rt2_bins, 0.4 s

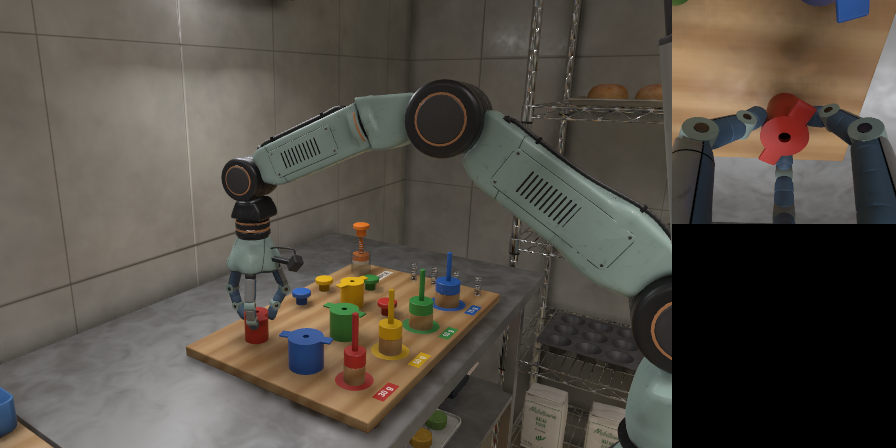R 580 142 69, -1 0 -100, 37 93 0, 38, tips 0 -26 147, 23 14 146, -24 14 146. Base. Camera -92 721 477, 62 -74 -26, -76 -64 0

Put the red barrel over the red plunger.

0 125 128 154 126 127 114 215 128 130 127 126 127 127 130 127 127 128 128 128
